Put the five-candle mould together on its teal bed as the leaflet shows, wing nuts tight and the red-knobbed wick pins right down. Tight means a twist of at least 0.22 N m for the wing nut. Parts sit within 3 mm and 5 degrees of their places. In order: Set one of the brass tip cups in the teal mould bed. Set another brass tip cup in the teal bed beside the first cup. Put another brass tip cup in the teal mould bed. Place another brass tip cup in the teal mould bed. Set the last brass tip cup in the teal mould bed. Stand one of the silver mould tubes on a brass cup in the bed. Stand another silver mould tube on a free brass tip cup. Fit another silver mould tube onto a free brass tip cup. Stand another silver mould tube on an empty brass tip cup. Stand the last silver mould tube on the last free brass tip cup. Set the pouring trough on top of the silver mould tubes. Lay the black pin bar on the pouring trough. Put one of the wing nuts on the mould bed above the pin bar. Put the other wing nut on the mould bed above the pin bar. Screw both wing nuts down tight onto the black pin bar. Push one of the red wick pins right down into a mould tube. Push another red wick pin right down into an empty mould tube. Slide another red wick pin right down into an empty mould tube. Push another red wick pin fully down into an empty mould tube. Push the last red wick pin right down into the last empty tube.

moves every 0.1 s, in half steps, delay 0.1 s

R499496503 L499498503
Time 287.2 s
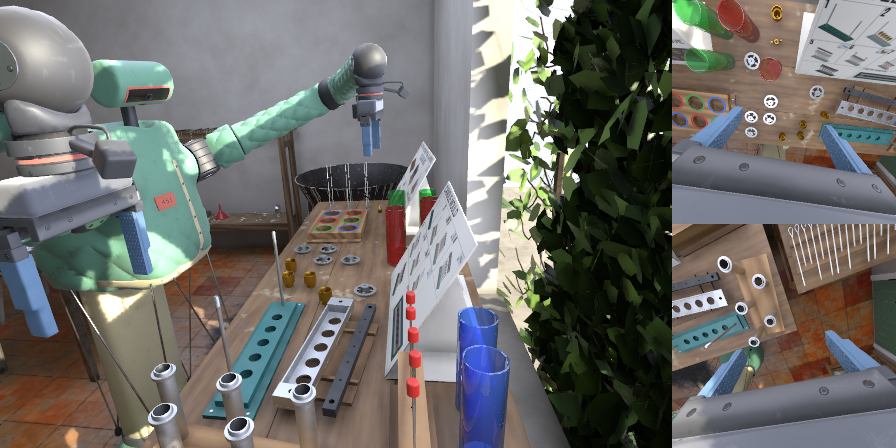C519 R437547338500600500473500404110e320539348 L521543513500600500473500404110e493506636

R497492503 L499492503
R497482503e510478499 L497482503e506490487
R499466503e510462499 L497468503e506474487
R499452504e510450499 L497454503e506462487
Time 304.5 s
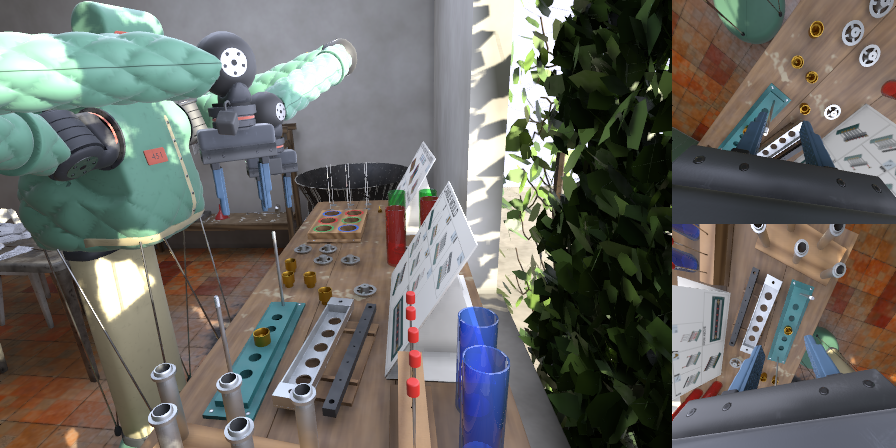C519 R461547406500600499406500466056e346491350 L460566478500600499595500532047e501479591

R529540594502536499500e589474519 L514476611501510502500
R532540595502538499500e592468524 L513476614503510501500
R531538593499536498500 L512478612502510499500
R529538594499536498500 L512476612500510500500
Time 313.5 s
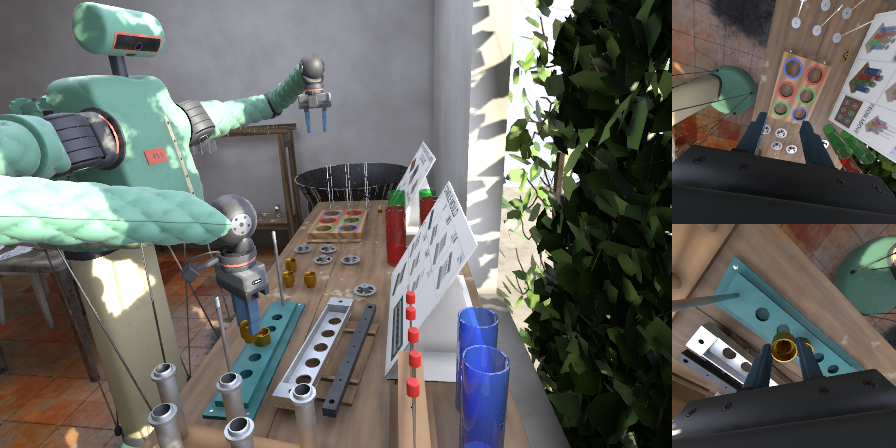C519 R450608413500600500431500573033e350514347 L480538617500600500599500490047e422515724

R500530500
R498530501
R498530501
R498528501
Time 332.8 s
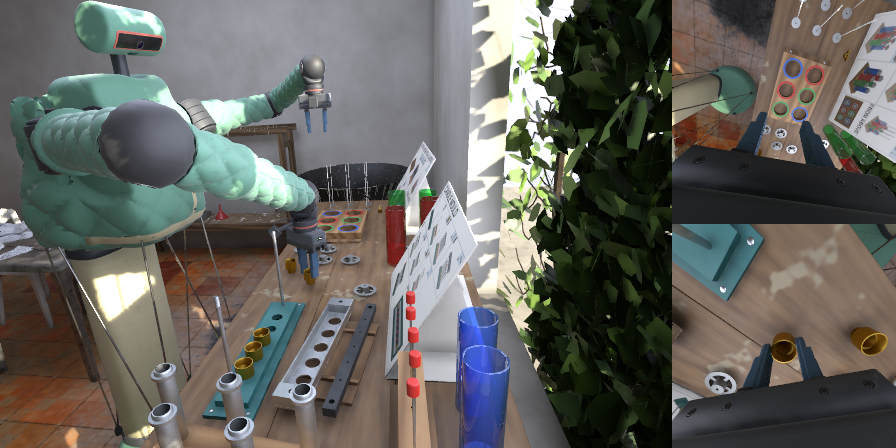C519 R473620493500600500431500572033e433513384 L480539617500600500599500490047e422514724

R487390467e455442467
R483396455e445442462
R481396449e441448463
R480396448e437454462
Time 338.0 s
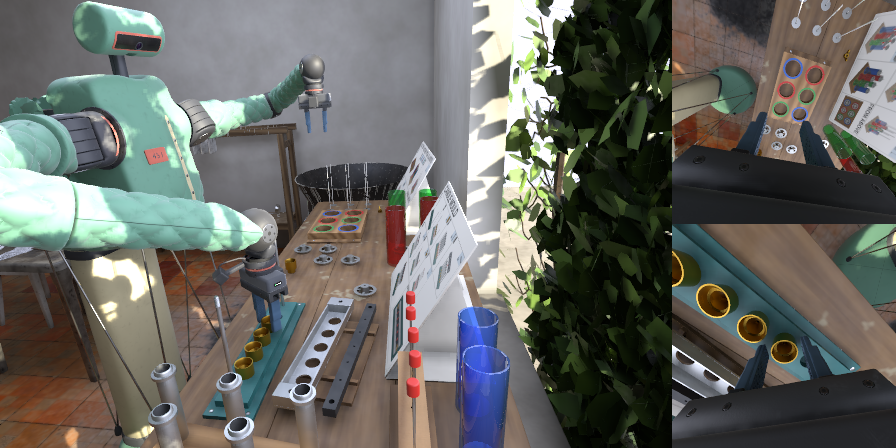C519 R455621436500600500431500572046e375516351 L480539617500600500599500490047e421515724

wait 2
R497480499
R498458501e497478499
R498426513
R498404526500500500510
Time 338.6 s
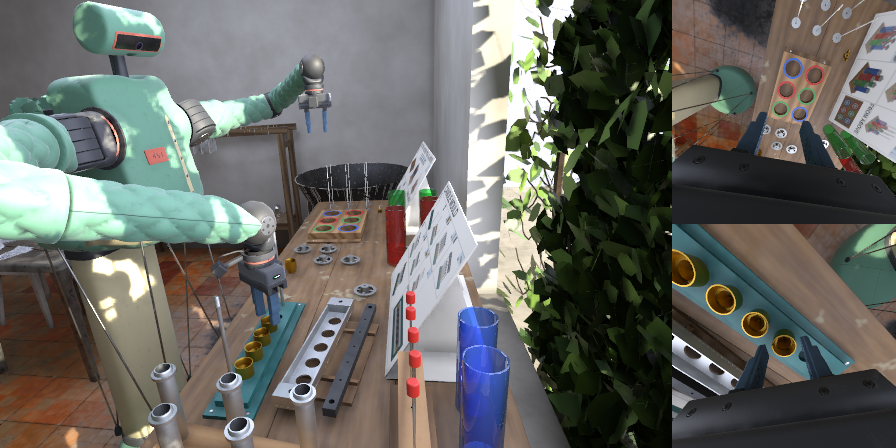C519 R454615437500600500431500572046e374514351 L480539617500600500599500490047e421515724

R499396536e515460508
R501396540e520456508
R499394542e523454511
R498396543e526454514
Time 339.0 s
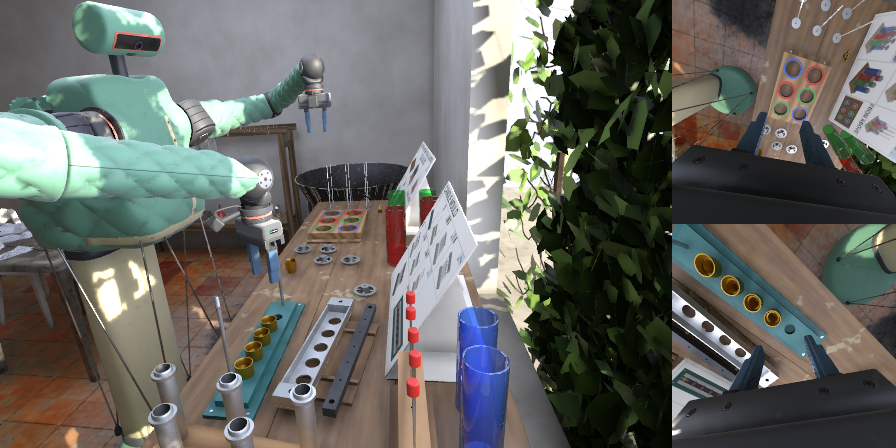C519 R455593445500600500431501572056e375506352 L480539617500600500599500490047e421515724

R499400555e541448520
R500416568e558454527
R500442589e579458535
R500474601e601466548
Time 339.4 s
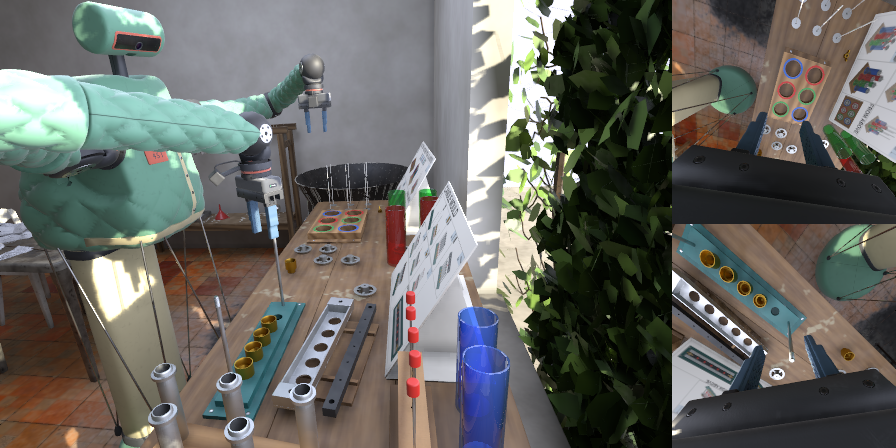C519 R455574458500600499431501572056e382495356 L480538617500600500599500490047e421515724

R501506605e611480555
R501530603e612494557
R501550597e613514561
R500562589e607526561
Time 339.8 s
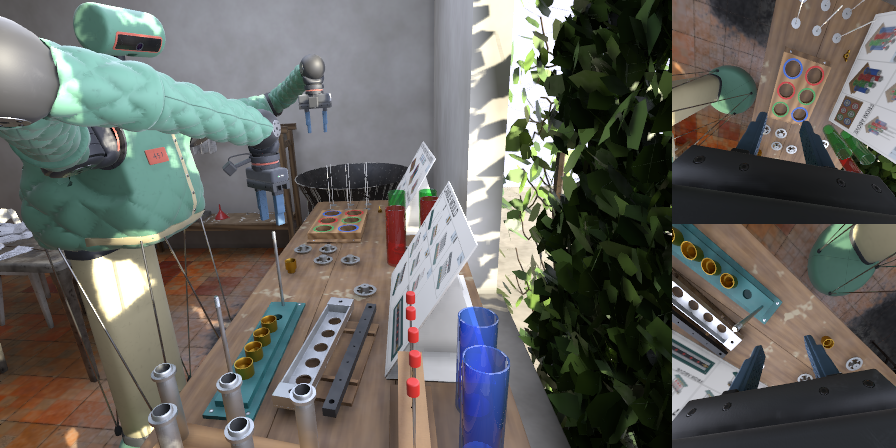C519 R456577480500600499431501572056e404490367 L480539617500600500599500490047e422515724

R498570583e601534563
R498572581e596540565
R498574581e596546571
R500574582e590550573
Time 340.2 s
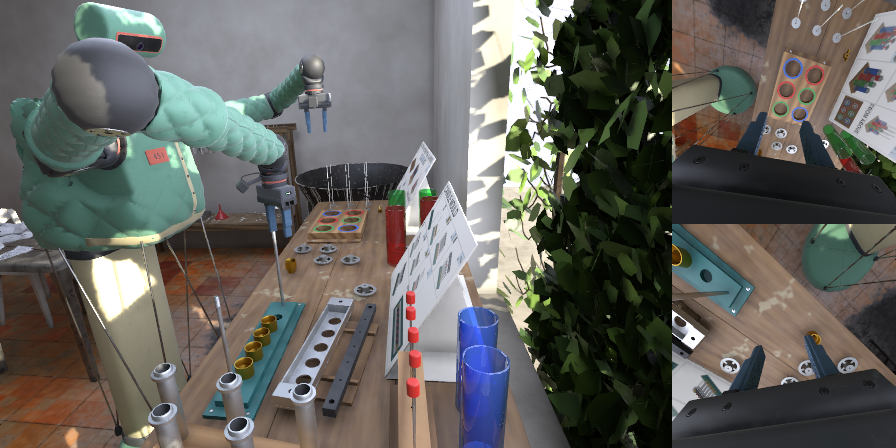C519 R456592498500600499431500572056e426496381 L480539617500600500599500489047e422515724

R501570578e582550574
R499570572e572554571
R500554555
R497544535
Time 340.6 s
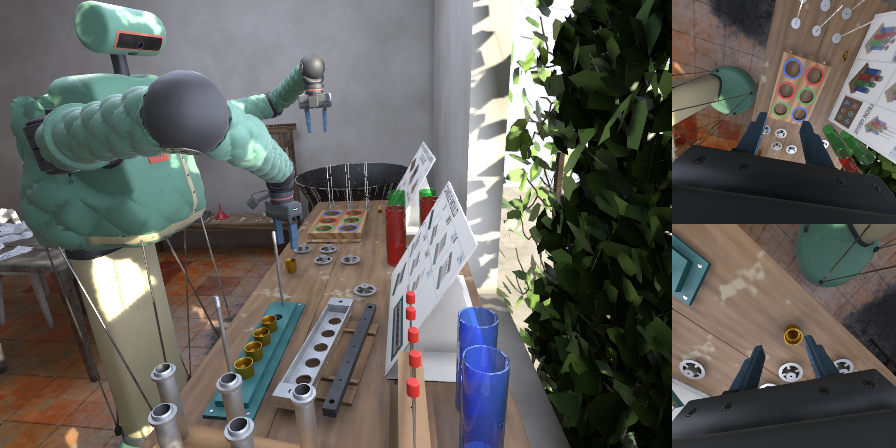C519 R457607515500600499431500572056e443505397 L480539617500600500599500490047e422514724

R499526515502500499500
R499514504
hold
hold
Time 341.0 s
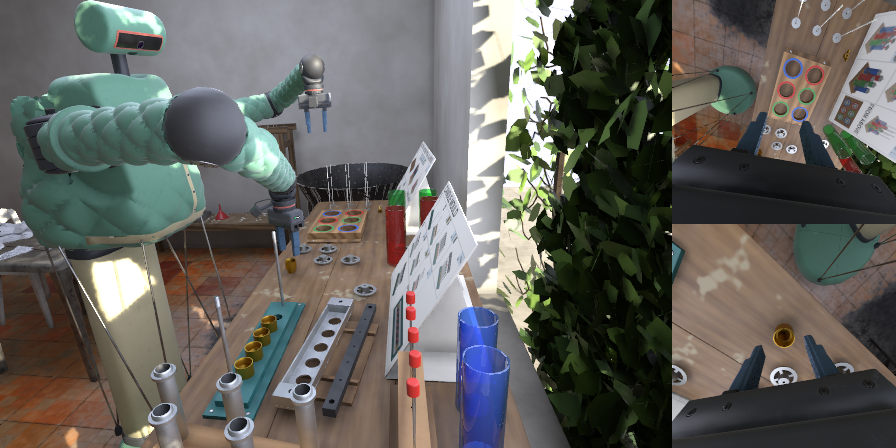C519 R457613518500600500431500572056e448511401 L480539617500600500599500489047e422514724

hold
hold
R497498499
hold
hold
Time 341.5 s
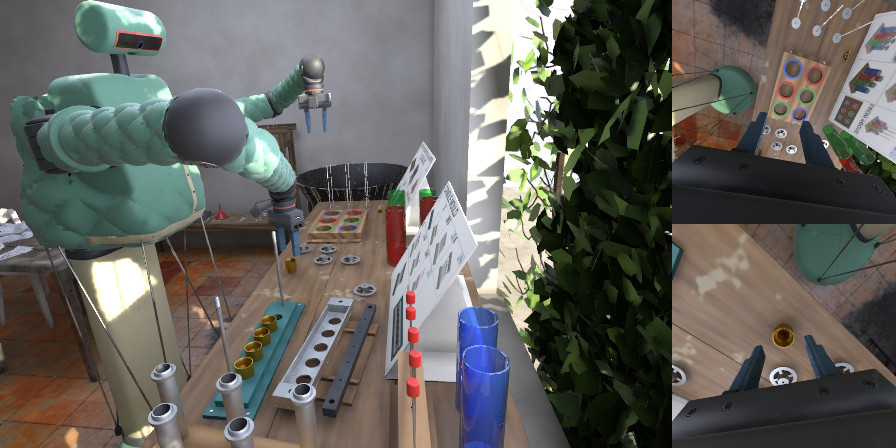C519 R457613518500600500431500572056e448512402 L480539617500600500599500490047e422514724

R497512499
R497528499
R497536499
R497534499e508524510
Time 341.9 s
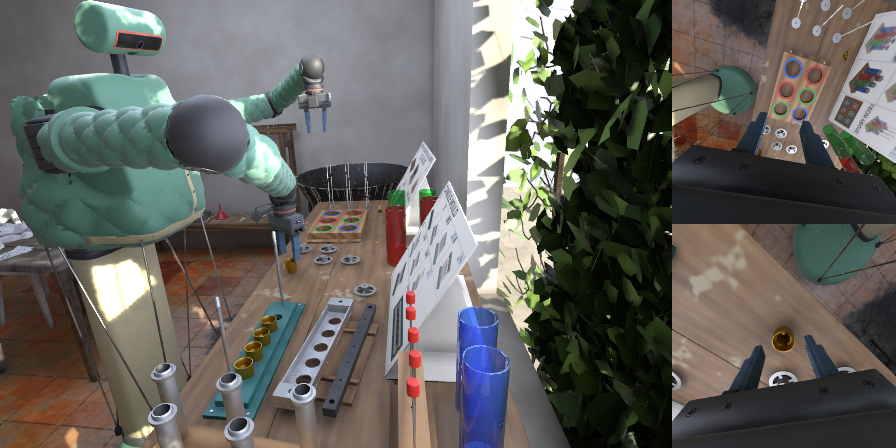C519 R457616518500600500431500572056e448514402 L480539617500600500599500490047e422514724

R497526499e507514508
R497514499e504514507
Re503504503
hold
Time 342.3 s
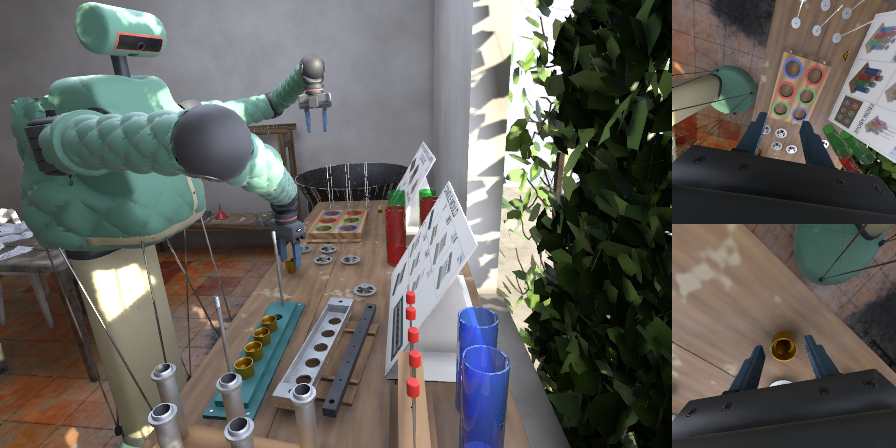C519 R457622518500600500431500572056e449517403 L480539617500600500599500489047e422514724

hold
R497498499500500500467
hold
hold
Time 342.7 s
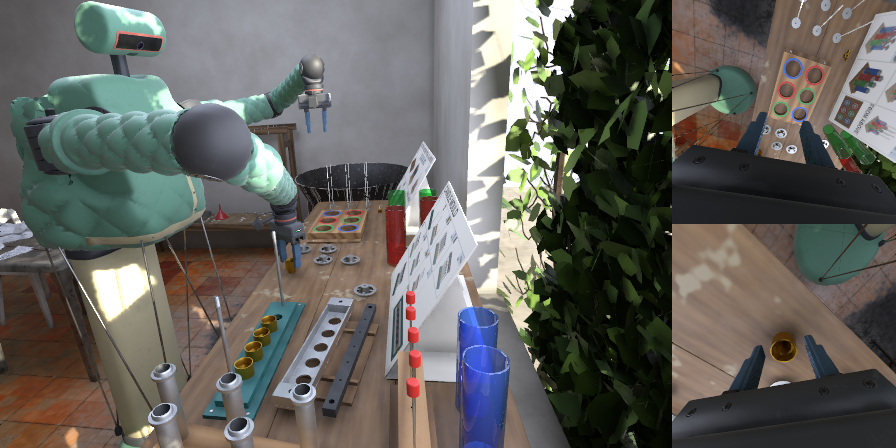C519 R457622518500600500431500572056e449517403 L480539617500600500599500490047e422514724

R497498499
hold
hold
R497480499
R497456497
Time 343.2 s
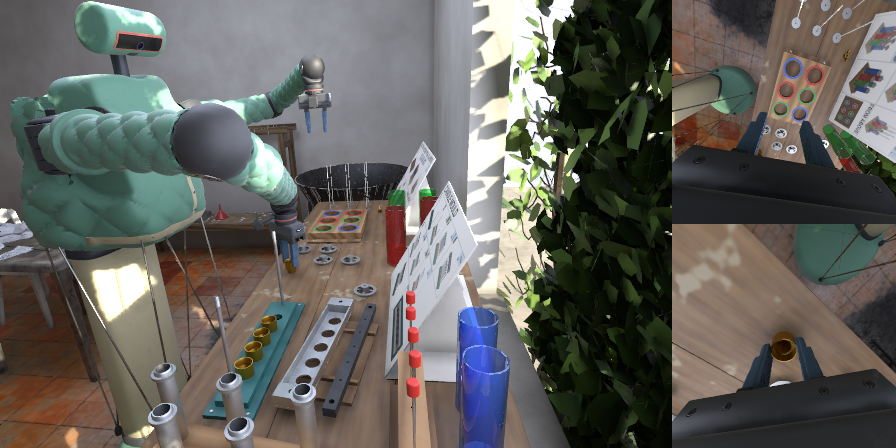C519 R457622518500600500431500572033e449517403 L480539617500600500599500490047e422514724

R497426486
R499406471
R497402448e451434447
R496410432e437438439
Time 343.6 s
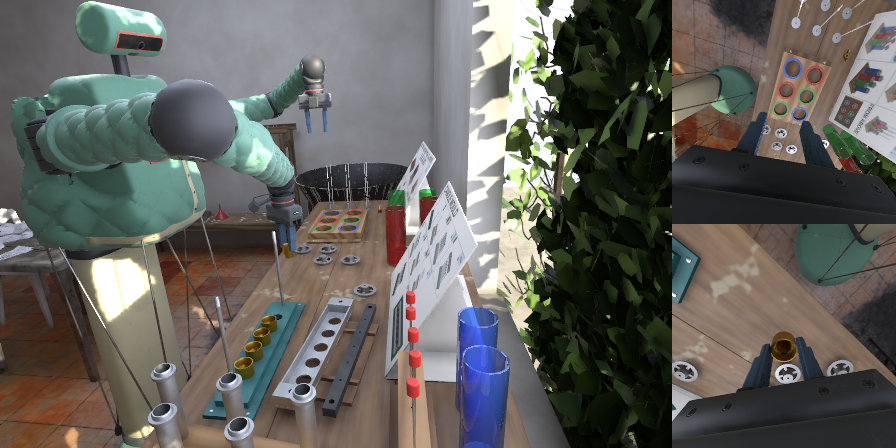C519 R457606514500600500431500572033e445509398 L480539617500600500599500489047e422514724

R497414423e426446432
R498412418e421454434
R497416421e420460438
R497416421e414460438
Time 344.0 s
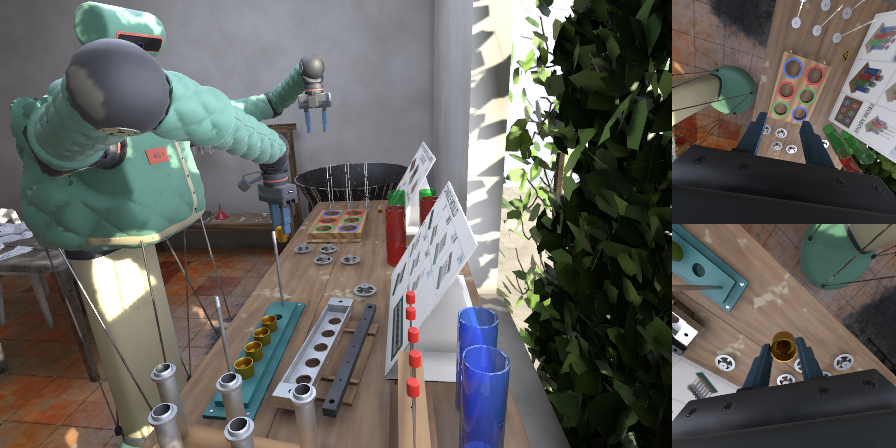C519 R457588498500600500431500572033e428496383 L480538617500600500599500490047e422514724

R497416421e411466443
R497416421e413472449
R499426414e412482451
R498436406e404494448
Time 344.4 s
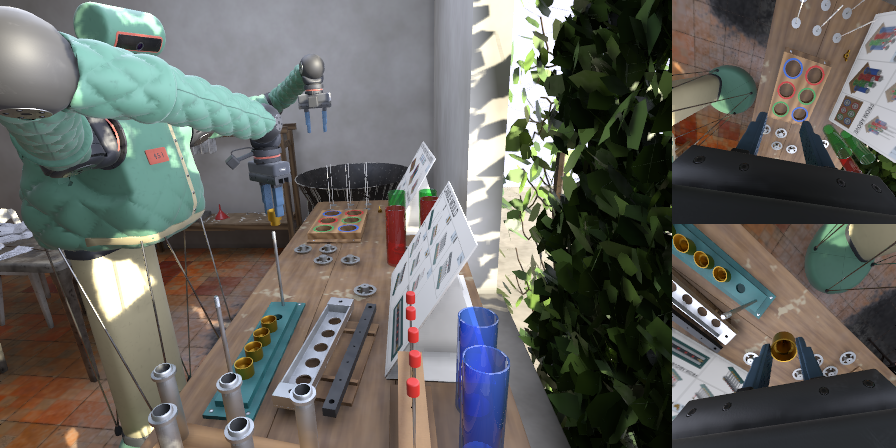C519 R457571481500600500431500572033e408488370 L480538617500600500599500490047e422515724

R497456396e400508447
R497478391e406522453
R497512398e421536461
R497546410e439546468
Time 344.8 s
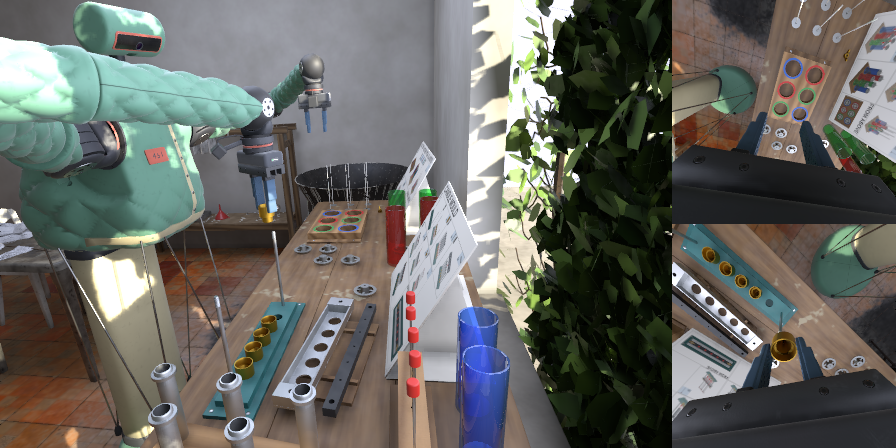C519 R456563459500600501431500572033e386489358 L480538617500600500599500490047e422515724

R499580441e472546480
R499600473e503546491
R497612492e523546499
R497612499e530546502
